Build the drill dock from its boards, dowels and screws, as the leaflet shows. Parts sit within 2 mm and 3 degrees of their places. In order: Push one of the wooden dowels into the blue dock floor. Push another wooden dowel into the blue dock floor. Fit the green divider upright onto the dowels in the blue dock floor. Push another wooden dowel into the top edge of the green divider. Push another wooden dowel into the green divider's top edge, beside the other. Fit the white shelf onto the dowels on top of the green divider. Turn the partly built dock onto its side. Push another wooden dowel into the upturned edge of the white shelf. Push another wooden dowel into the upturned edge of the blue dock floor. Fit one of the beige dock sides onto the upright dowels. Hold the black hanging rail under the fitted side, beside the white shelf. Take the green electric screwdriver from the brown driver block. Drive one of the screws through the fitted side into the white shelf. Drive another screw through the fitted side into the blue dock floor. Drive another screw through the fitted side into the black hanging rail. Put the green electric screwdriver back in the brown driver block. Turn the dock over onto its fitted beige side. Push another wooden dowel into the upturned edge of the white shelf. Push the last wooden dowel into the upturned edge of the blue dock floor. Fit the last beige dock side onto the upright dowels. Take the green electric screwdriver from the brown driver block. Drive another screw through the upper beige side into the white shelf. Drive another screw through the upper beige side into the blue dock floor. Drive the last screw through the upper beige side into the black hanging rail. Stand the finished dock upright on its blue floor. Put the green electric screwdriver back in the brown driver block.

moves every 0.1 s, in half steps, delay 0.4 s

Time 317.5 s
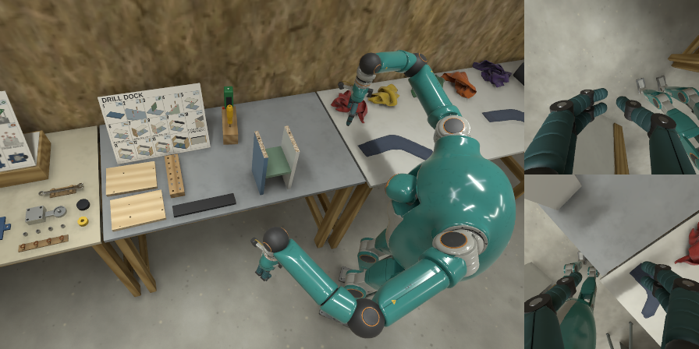C554 R604729498499600500531500595084t500449646i512549647m488550647e664695534 L521771352501600500569500572012t500515645i512487646m488486647e576719303

B546534447
B547534445
B549535444
B549535443
B549535443
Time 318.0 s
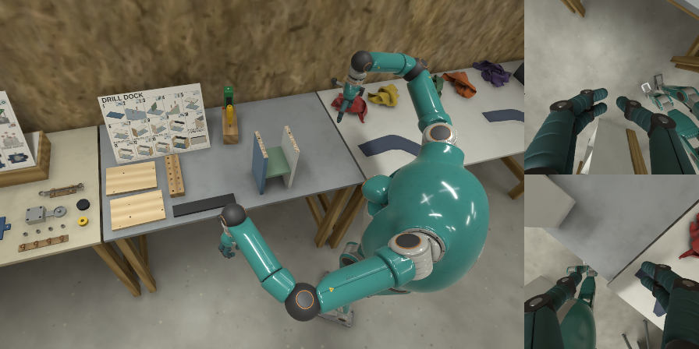C554 R596729500499600500547500588084t500449646i512549647m488550647e662695526 L490771371501600500581500559012t500515645i512487646m488486647e535719313

B548535444
B546534446
B544532448
B541530451
B538528455
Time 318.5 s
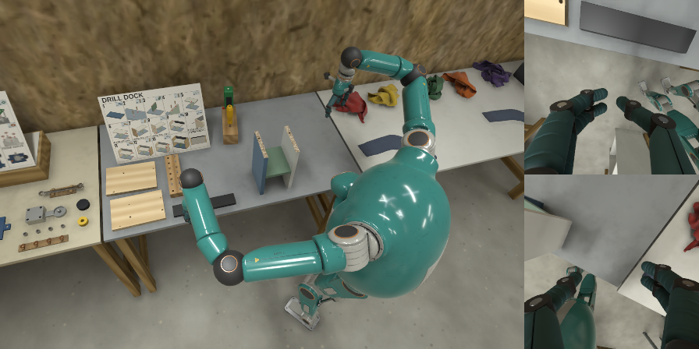C554 R588729506500600500565500576084t500449646i512549647m488550647e658695517 L456772402501600499591500541012t500515645i512487646m488486647e489719336

B535526459
B531523464
B526520469
B521517474
B517513480
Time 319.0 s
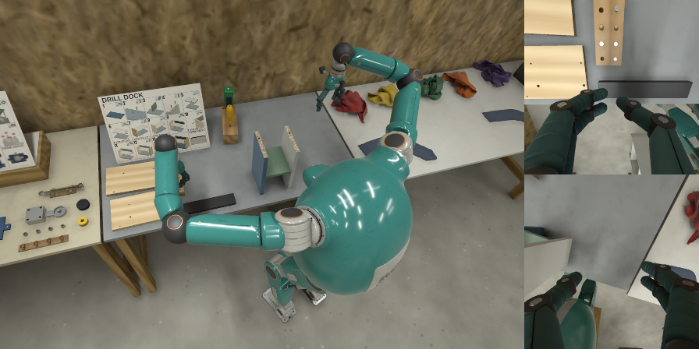C554 R582729512500600500578500562084t500449646i512549647m488550647e653695509 L433772436501600499597500522012t500515645i512487646m488486647e452719364

B512509486
B506505493
hold
hold
hold
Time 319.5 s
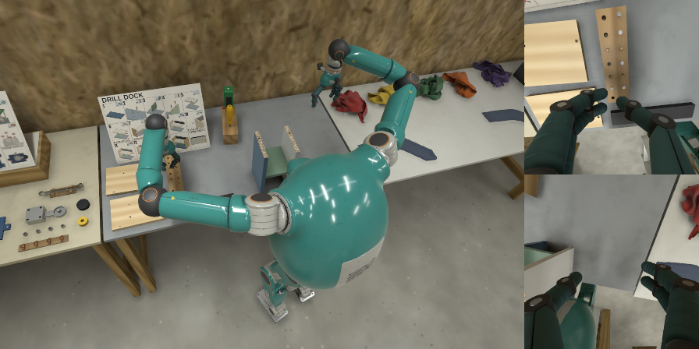C554 R579729516500600500585500553084t500449646i512549647m488550647e649695505 L422772457501600499599500511012t500515645i512487646m488486647e433719384

hold
hold
L500520497
L503542494
L505566491
